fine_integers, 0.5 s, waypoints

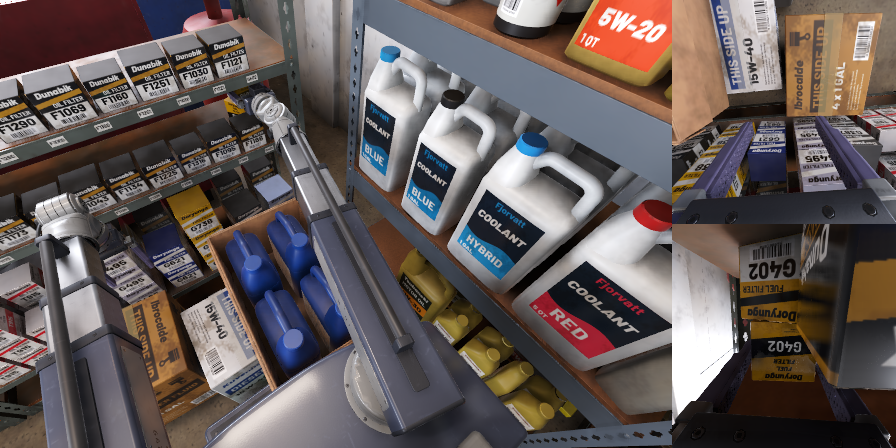R 871 -306 830, 99 -1 -12, 2 100 5, 72. L 611 170 619, 0 0 -100, 0 100 0, 80. Camera 21 -42 1310, 49 -34 -80, -57 -82 0
87055,-30607,82955,540,16870,350,7220,61075,17017,61935,0,-31408,-8,8000

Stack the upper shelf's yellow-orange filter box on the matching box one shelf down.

86839,-30623,82803,532,16923,334,8000,61082,17014,61912,-1,-31411,-7,8000
